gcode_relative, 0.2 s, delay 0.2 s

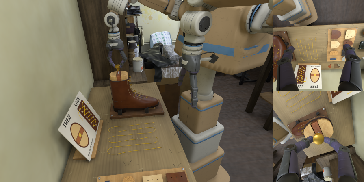R 455 -211 321, 0 0 -100, 71 -71 0, 23, tips 0 -20 145, 0 19 146. L 332 210 335, 0 -1 -100, 35 94 -1, 126, tips 0 75 146, 0 -74 147. Base. Camera 689 585 642, -34 -79 -51, -91 42 -5

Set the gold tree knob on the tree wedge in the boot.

T1 G91 G1 X-0.2 Y-0.1 Z-3.6 A0.0 B0.1 C0.2 S7.6
